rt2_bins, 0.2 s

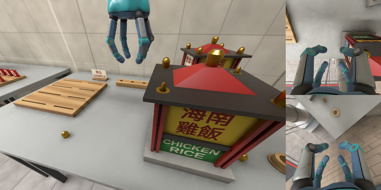R 271 -397 321, 0 0 -100, 8 -100 0, 37, tips 0 -25 123, 25 0 124, 0 25 123, -25 0 123. L 401 113 250, 0 -1 -100, 73 -68 1, 46, tips 0 30 123, 30 0 123, 0 -29 123, -30 0 123. Base. Head 15 35. Camera 162 23 307, 79 21 -58, 26 -97 0

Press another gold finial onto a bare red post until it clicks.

0 128 128 128 128 128 128 181 128 128 128 128 128 128 128 128 128 128 128 128 125 162 112 128 128 130 162 128 128 128 128 128 128 128 128 128 128 128 128 128 128 128 128 128
